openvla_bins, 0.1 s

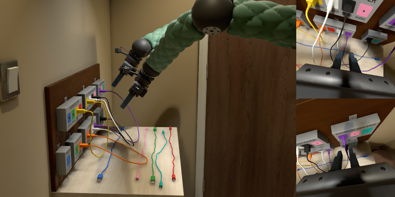R -156 -70 1534, -60 78 20, 7 -19 98, 21. L -105 28 1414, -60 77 19, 5 -20 98, 21. Base. Camera 1300, 0 -98 -20

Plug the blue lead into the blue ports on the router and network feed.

134 127 129 128 138 130 49 134 124 117 127 119 126 49 128 128 128
